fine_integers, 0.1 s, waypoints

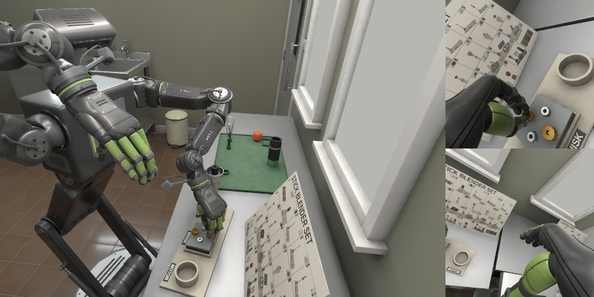R 392 -245 443, 0 0 -100, 100 0 0, 96, tips 15 -12 123, 21 106 124, 4 106 125, -13 107 122, -28 104 102. L 462 -23 81, 0 1 -100, -93 37 0, 4, tips 15 -38 125, 24 -56 125, 7 -59 127, -9 -40 66, -21 -39 60. Base. Camera 709 -551 721, -32 80 -51, 92 39 3
39207,-24514,44282,-22192,-22195,4,9600,1497,-1203,12307,2111,10564,12424,395,10632,12533,-1254,10667,12163,-2814,10435,10223,46151,-2324,8091,-17546,25949,94,414,1459,-3791,12454,2373,-5555,12535,674,-5855,12662,-943,-3995,6595,-2099,-3877,5956,0,0,0

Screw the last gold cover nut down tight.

39186,-24532,44281,-22203,-22206,1,9600,1492,-1200,12307,2113,10562,12425,393,10631,12533,-1256,10666,12164,-2816,10434,10224,46204,-2273,8060,-17537,25988,176,370,1355,-3785,12357,2368,-5588,12578,677,-5572,12509,-946,-4003,6604,-2081,-3868,5952,-28,77,2
